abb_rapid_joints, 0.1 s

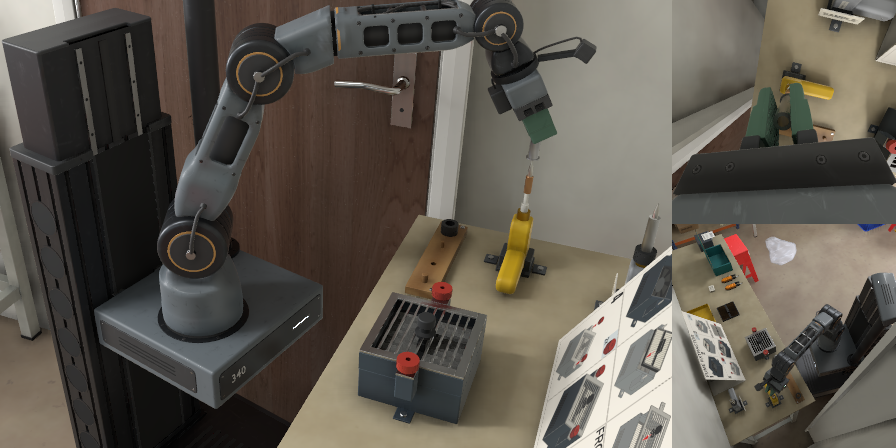R joints -36 15 70 0 66 1, 497 316 255, 39 28 -88, 58 -81 0, 15. Torso joints 297. Base. Camera 859 -764 740, -48 71 -52, 82 57 2
MoveAbsJ [-35.9,15.1,69.8,-0.1,66.2,0.5], vmax, fine, tool0;
g_MoveTo 15.0;
Set_torso [296.6];
Set_base [0.0,0.0,0.0];

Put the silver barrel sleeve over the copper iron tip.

MoveAbsJ [-35.9,15.4,69.5,0.1,66.5,0.1], vmax, fine, tool0;
g_MoveTo 0.0;
